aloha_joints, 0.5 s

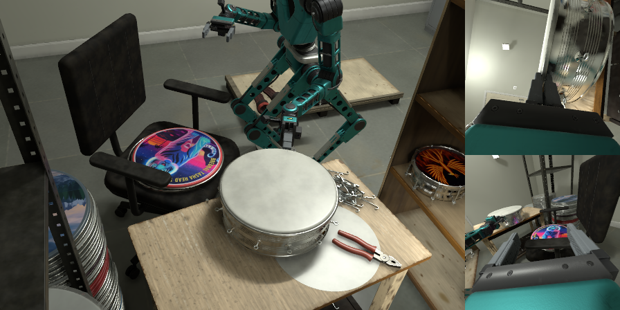R joints -15 16 -3 129 -100 51 -58, 378 -72 779, 53 84 -7, 85 -53 2, 94. L joints -16 -2 34 105 95 31 2, 316 574 674, 44 90 2, 1 1 -100, 9. Torso joints 20. Camera 852 1585 1628, -24 -71 -66, -95 30 3
[-0.285, -0.043, 0.590, 1.830, 1.658, 0.539, 0.033, 0.09, -0.259, 0.275, -0.055, 2.258, -1.748, 0.887, -1.007, 1.00, 0.020]

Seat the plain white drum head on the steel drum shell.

[-0.287, -0.037, 0.583, 1.811, 1.613, 0.548, 0.083, 0.23, -0.259, 0.275, -0.055, 2.258, -1.747, 0.887, -1.007, 1.00, 0.020]
